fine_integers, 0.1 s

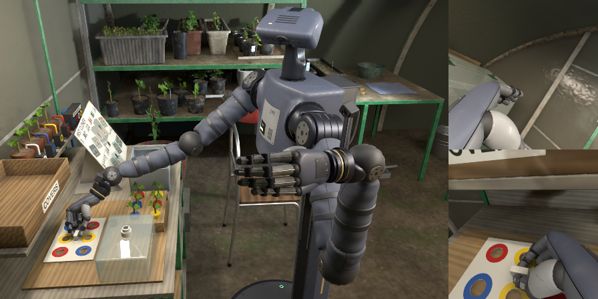R 759 -77 33, 14 67 -73, 98 -20 0, 0, tips 15 36 124, 16 58 125, 7 44 64, -10 41 57, -22 41 52. L 360 487 529, 86 -49 -13, -50 -79 -36, 96, tips 15 12 123, 21 -106 124, 4 -106 125, -13 -107 122, -28 -104 102. Base. Camera 564 1028 828, -25 -87 -43, -96 27 0
75923,-7654,3265,-19838,-16175,-7761,0,1486,3625,12400,1608,5833,12454,665,4409,6391,-972,4082,5716,-2171,4117,5165,36028,48689,52938,20754,-9882,20030,9600,1502,1196,12309,2111,-10563,12424,397,-10617,12530,-1256,-10692,12153,-2815,-10436,10223,0,0,0

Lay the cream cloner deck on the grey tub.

75725,-7979,4048,-19874,-16169,-7768,0,1609,4709,12011,1779,4775,12075,663,4508,6274,-980,4096,5704,-2140,4125,5133,36005,48674,52947,20752,-9884,20034,9600,1501,1195,12310,2111,-10563,12425,397,-10616,12531,-1257,-10692,12153,-2815,-10435,10223,0,-3,1
